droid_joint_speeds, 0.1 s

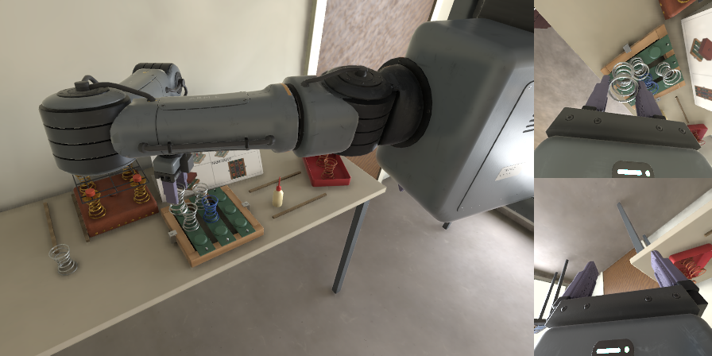R joints -41 9 -16 142 47 -77 -10, 251 -244 109, 34 0 -94, 33 94 12, 94. L joints 94 86 -106 114 -79 -5 -6, 352 473 204, 1 0 -100, 84 -55 0, 46. Torso joints 636. Base. Camera -319 528 773, 71 -32 -62, -37 -93 5

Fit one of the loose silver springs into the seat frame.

[0.03, 0.12, -0.06, 0.03, 0.10, -0.04, 0.03, 0.00, 0.30, -0.35, -0.53, 0.49, 0.20, -0.16, 0.79, 0.61, -0.010, 0.000, 0.000, 0.00]
